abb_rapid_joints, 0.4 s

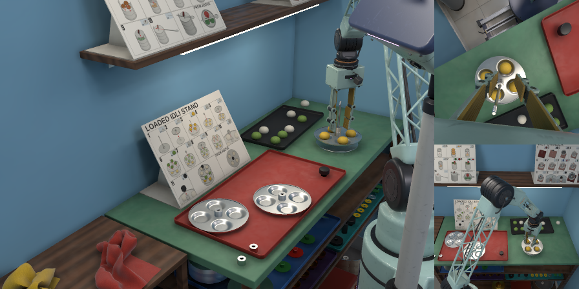R joints 53 27 114 0 39 -17, 437 -530 928, 1 0 -100, 58 81 0, 52. Torso joints 14. Camera -175 1226 1715, 51 -74 -43, -83 -56 -2
MoveAbsJ [52.6,26.7,113.9,0.3,39.0,-17.1], vmax, fine, tool0;
g_MoveTo 51.6;
Set_torso [13.8];

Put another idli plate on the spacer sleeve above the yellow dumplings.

MoveAbsJ [47.5,21.4,124.6,-0.1,34.1,-18.1], vmax, fine, tool0;
